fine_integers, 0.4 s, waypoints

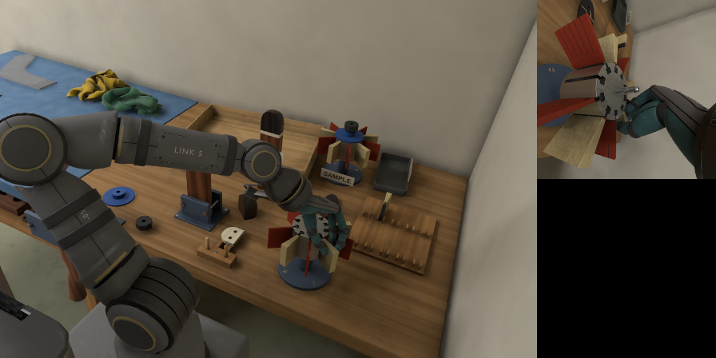R 319 -175 112, -26 -41 -87, 82 -57 3, 5, tips 12 29 104, 17 46 106, 3 48 106. Base. Camera -220 -282 636, 75 32 -58, 44 -90 6
31870,-17536,11248,25005,12903,-6346,502,1153,2938,10449,1715,4617,10572,339,4784,10593,0,0,0

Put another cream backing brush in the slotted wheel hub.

31900,-17512,11877,25011,12916,-6332,347,1161,2832,10451,1723,4728,10581,335,4894,10604,-8,0,4
